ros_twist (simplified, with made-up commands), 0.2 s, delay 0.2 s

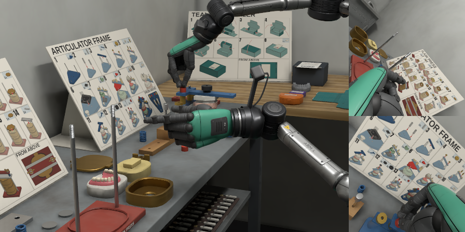R 674 -87 146, 2 -1 -100, 100 -3 2, 0, tips 15 39 124, 24 51 126, 6 52 125, -10 40 66, -21 39 60. L 551 315 169, 99 -13 -1, -13 -99 -1, 63, tips 14 6 124, 15 -100 125, 6 -43 74, -10 -41 66, -21 -39 60. Base. Camera 94 1347 479, 37 -89 -27, -92 -38 -1

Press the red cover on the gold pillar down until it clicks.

right_twist: {linear: {x: -0.003, y: 0.001, z: 0.013}, angular: {x: 0.00, y: 0.00, z: 0.00}}
right_gripper: {position: 0.000}
right_thumb: {thumb_x: -0.002, thumb_y: -0.008, thumb_z: 0.000}
right_index: {index_x: 0.001, index_y: 0.012, index_z: 0.002}
right_middle: {middle_x: 0.001, middle_y: 0.007, middle_z: 0.000}
right_ring: {ring_x: 0.000, ring_y: 0.000, ring_z: 0.000}
right_little: {little_x: -0.001, little_y: 0.005, little_z: -0.007}
left_twist: {linear: {x: 0.000, y: 0.000, z: 0.000}, angular: {x: 0.00, y: 0.00, z: 0.00}}
left_gripper: {position: 0.063}
left_thumb: {thumb_x: 0.000, thumb_y: 0.000, thumb_z: 0.000}
left_index: {index_x: 0.000, index_y: 0.000, index_z: 0.000}
left_middle: {middle_x: 0.000, middle_y: 0.000, middle_z: 0.000}
left_ring: {ring_x: 0.000, ring_y: 0.000, ring_z: 0.000}
left_little: {little_x: 0.000, little_y: 0.000, little_z: 0.000}
cmd_vel: {linear: {x: 0.000, y: 0.000}, angular: {z: 0.00}}
